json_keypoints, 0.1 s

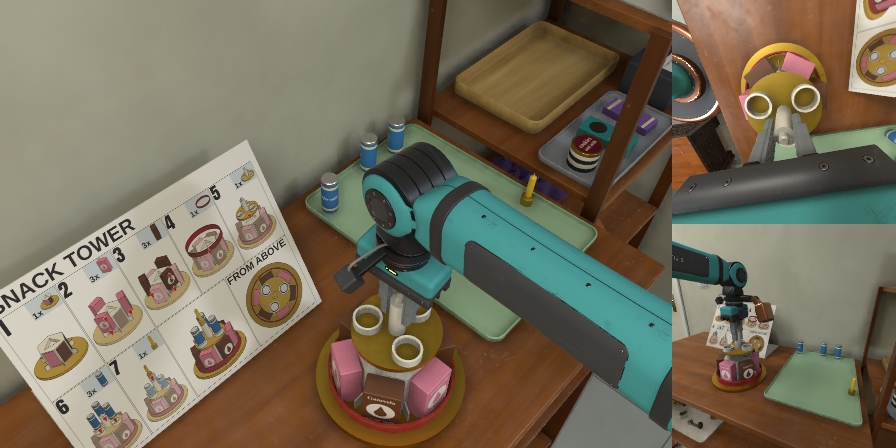R 642 -17 183, 0 0 -100, 98 17 0, 23. Camera 305 364 918, 51 -42 -75, -64 -77 -1
{"arm": {"points": [641.6, -16.8, 302.5, 620.4, -20.8, 182.5, 662.8, -13.4, 182.5]}}

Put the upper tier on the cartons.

{"arm": {"points": [641.8, -13.6, 298.3, 624.4, -16.7, 178.3, 659.0, -10.6, 178.3]}}
